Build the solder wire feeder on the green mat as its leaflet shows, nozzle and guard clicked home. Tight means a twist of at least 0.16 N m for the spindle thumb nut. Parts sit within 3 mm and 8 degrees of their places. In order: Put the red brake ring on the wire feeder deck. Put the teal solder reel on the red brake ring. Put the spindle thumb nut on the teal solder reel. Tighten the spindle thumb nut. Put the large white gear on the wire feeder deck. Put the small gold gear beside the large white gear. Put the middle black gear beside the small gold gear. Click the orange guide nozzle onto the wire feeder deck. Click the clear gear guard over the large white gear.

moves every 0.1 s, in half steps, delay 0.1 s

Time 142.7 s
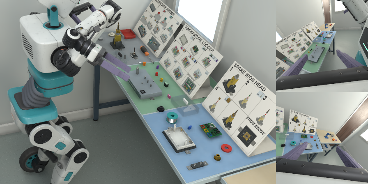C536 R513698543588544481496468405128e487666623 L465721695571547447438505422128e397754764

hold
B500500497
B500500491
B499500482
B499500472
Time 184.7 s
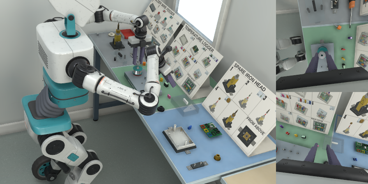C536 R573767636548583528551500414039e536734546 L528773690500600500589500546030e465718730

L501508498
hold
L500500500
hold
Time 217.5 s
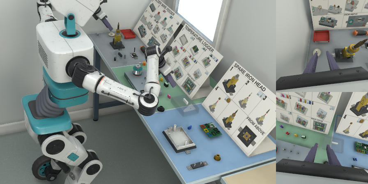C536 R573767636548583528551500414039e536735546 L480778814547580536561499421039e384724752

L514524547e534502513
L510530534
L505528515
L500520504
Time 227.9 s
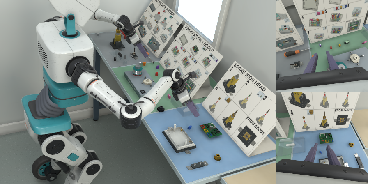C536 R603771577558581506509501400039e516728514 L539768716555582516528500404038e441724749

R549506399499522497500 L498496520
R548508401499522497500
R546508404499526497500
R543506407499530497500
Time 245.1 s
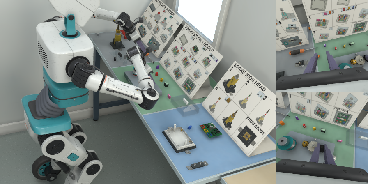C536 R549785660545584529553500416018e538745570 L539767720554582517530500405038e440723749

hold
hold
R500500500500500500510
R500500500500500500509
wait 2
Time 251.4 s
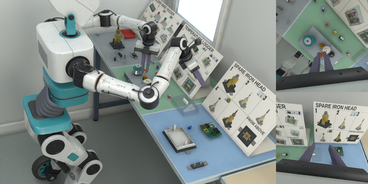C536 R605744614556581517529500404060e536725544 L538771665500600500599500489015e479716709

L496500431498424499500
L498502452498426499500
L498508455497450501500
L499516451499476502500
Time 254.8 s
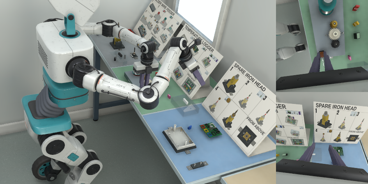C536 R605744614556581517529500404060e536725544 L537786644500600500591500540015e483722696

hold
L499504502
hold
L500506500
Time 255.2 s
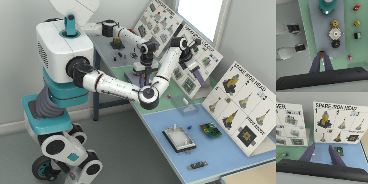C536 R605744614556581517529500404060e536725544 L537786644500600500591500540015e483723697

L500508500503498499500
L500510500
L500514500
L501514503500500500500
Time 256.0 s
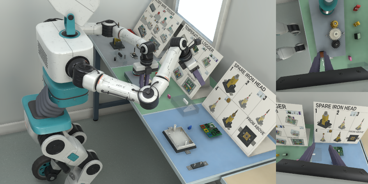C536 R605744614556581517529500404060e536725544 L537787644500600500591500541015e483723696

L499524502
hold
L502502501500500500500
hold
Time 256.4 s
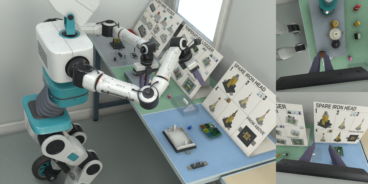C536 R605744614556581517529500404060e536725544 L537787644499600500591501541015e483723696

hold
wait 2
L502498501
L502494501
hold
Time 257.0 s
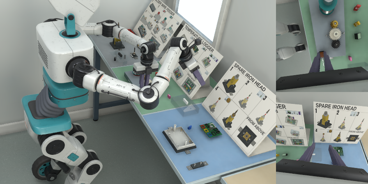C536 R605744614556581517529500404060e536725544 L537787644499600500591501541015e483723696

L502492501
hold
hold
L500500500
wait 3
L500500500500500500512
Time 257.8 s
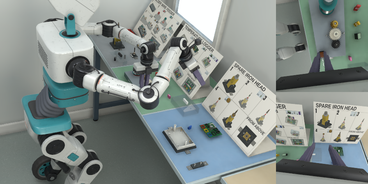C536 R605744614556581517529500404060e536724544 L537787644500600500591501541015e483723696

hold
hold
hold
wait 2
L497482505
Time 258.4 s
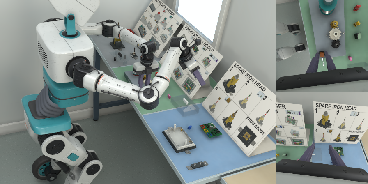C536 R605744614556581517529500404060e536725544 L537787644500600500591501541027e483723696

L490466513500502500533
L472464532503510502500
L454474552507520504500
L444486569513534505500
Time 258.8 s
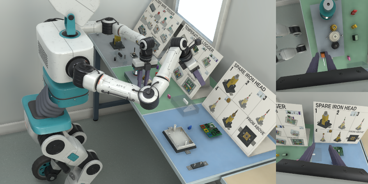C536 R605744614556581517529500404060e536725544 L532780649499600502593500536042e481719704

L439492578518544506500
L439496585519542504500
L445496591515538502500e460470569
L451496596514536504500e453466570
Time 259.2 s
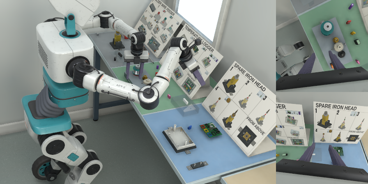C536 R605744614556581517529500404060e536724544 L520779666500599514600499507060e474715719

L454496598515536502500e445476570
L461498600516542500500
L468496602520548498500
L473494602521550496500
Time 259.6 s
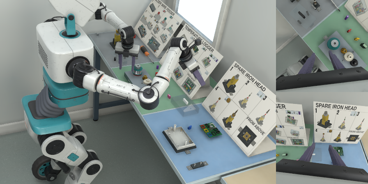C536 R605744614556581517529500404060e536725544 L511778688507597524597499476060e460711734

L477494603519548495500
L482496603516546493500
L484496604514544492500
L486494600515542490500
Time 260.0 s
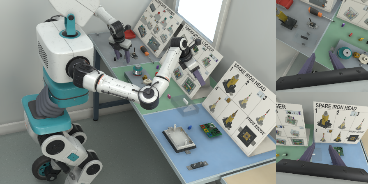C536 R605744614556581517529500404060e536725544 L506777711523592532582500442060e439712749

L486494596513542489500
L490496577513546486500
L493498560513546486500
L493504556508530491500
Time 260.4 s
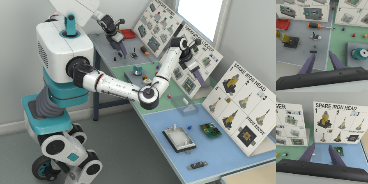C536 R605744614556581517529500404060e536725544 L503776730542586529558500418060e412716756

L491514555
L491522539
L495524520
L499518506
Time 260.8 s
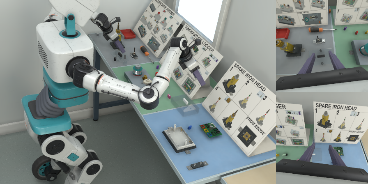C536 R605744614556581517529500404060e536725544 L502779740547584527550500413060e403719756

L501508503
L499504502
hold
hold
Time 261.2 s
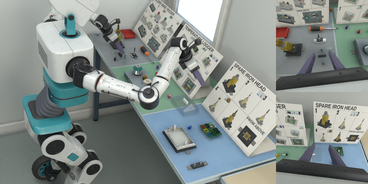C536 R605744614556581517529500404060e536725544 L501781740547584527550500414060e403719756

hold
L503512502500500500497
L504524505500500500492
L504530505
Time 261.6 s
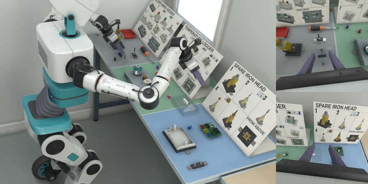C536 R605744614556581517529500404060e536725544 L502784741546584527550500414052e403720756

L502526504
L502516501
hold
hold
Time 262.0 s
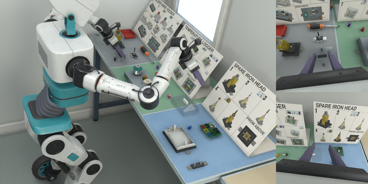C536 R605744614556581517529500404060e536725544 L502787741547584527550500414052e404721756

L500500500500500500460
L500500500500500500460
L500500500500500500460
hold
L500500500500500500490
L500500500500500500490
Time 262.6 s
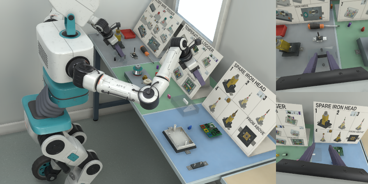C536 R605744614556581517529500404060e536725544 L502787741547584527550500414039e404721756

L500500500500500500490
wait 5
L500484500
L500464500
L500438500
L503420495
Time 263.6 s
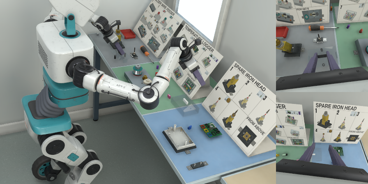C536 R605744614556581517529500404060e536725544 L502780741547584527550500414039e403720756

L513416478e526466499
L528426456e552460498
L543452435500502500500
L550478418500504500500
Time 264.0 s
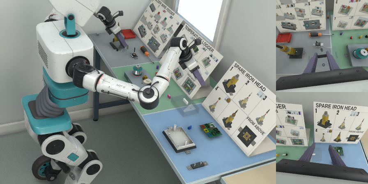C536 R605744614556581517529500404060e536725544 L508765732547584527550500413039e414712755

L553492413500506500500
L554498411500506500500
L554500411501504498500e594482469
L556500412499504497500e593482459
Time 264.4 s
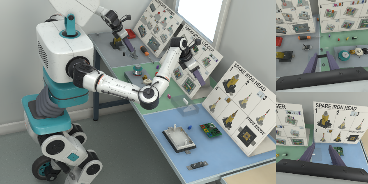C536 R605744614556581517529500404060e536725544 L520764713547584526547501412039e436708749

L555500414498506499500e587486454
L553500413
L553498413501504498500
L554498411501506498500
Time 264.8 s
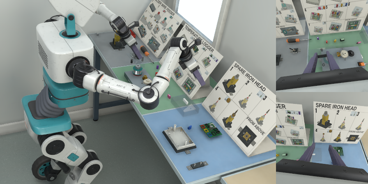C536 R605744614556581517529500404060e536725544 L532764693548584524544501410039e455706738

L554498411
L551500416498504499500
L545506427499506497500
L536512442
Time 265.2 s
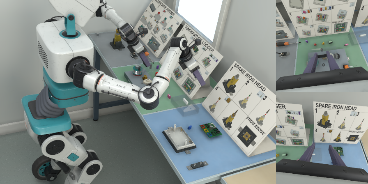C536 R605744614556581517529500404060e536725544 L543764675549584523541501409039e469706723

L523526465e523506469
L510538483
L504540493
L502536497
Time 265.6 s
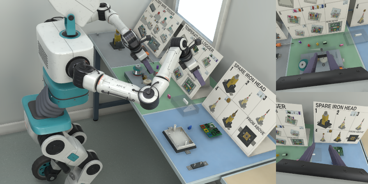C536 R605744614556581517529500404060e536725544 L546771670550584522541500409039e473709718

L501526498
L500518500
hold
L500502500
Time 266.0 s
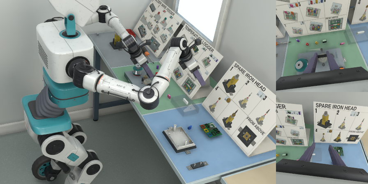C536 R605744614556581517529500404060e536725544 L546776669550584522540500408039e474711718

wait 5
L498502499
L497506498500502500500
L498508499
L500510500
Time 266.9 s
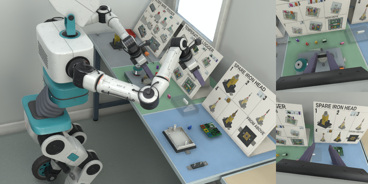C536 R605744614556581517529500404060e536725544 L546776669550584522540500408039e473712718

L500514500
L500514500
L500512500
L500508500
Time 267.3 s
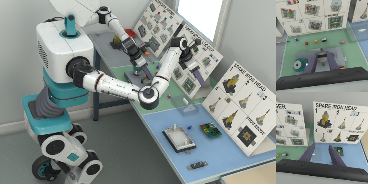C536 R605744614556581517529500404060e536725544 L546779669550584522540500408039e474713718

hold
hold
L500510500
L500518500
L500522500
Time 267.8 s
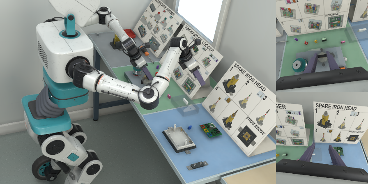C536 R605744614556581517529500404060e536725544 L546780669550584522540500408039e474714718

L500526500
L500526500499500502500
L498524499
L498514499
L498504499
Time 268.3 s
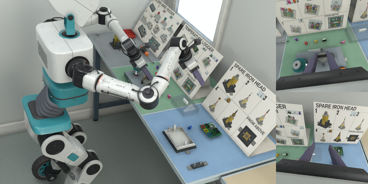C536 R605744614556581517529500404060e536725544 L546780669551583522540500408039e474714718

L498500499
L498496499
hold
hold
hold
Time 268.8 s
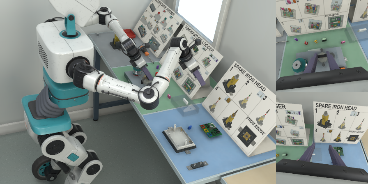C536 R605744614556581517529500404060e536725544 L546780669551583522540500408039e474714719

L500500500500500500500
hold
hold
hold
L500500500500500500512
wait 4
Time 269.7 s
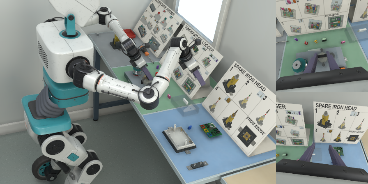C536 R605744614556581517529500404060e536725544 L546780669551583522540500408051e474714719

hold
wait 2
L498484499499500502500
L498464499499500502509
L495442497
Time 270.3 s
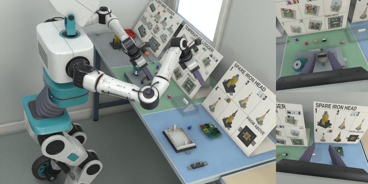C536 R605744614556581517529500404060e536725544 L546776669550584521540500408051e473712719

L485430494500500500538
L476426490
L472430488502500501521
L477448491
